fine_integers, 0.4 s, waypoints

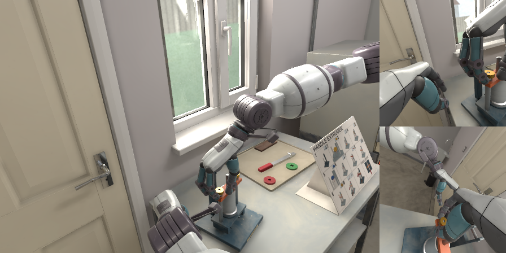R 731 -240 173, 2 2 -100, 77 64 3, 27, tips 26 31 154, 34 75 155, 9 82 155. L 833 -164 117, 0 -48 -88, -79 54 -30, 20, tips 22 -38 153, 30 -78 154, 6 -78 155. Base. Camera 575 328 663, 34 -84 -42, -94 -33 -9
73114,-24050,17297,13335,28321,419,2654,2648,3125,15391,3395,7462,15492,921,8178,15480,83343,-16397,11664,12495,-25617,6567,1958,2155,-3791,15331,2968,-7765,15422,578,-7812,15467,0,0,0

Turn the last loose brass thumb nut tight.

73248,-24118,17313,17946,25623,364,0,2493,6017,14465,3185,6032,14971,819,6837,14920,83389,-16371,11677,12578,-25623,6533,1958,2160,-3765,15269,2968,-7860,15483,598,-7901,15452,-26,34,2
